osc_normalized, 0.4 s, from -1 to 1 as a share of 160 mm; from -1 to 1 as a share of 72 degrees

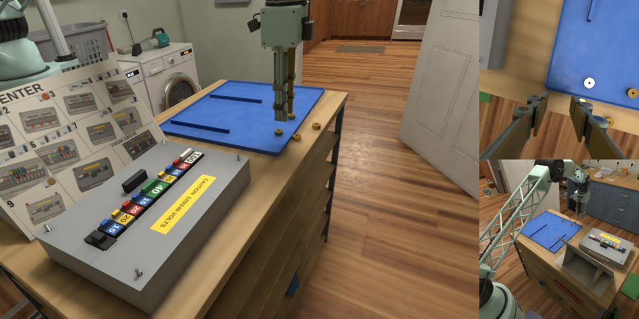R 1035 151 1010, -1 -1 -100, -14 99 -1, 43. Base. Camera 1305 -487 1312, -46 69 -55, 86 51 -9

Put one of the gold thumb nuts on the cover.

[0.082, 0.328, -0.292, -0.001, -0.004, -0.090, 0.51, 0.000, 0.000, 0.000]
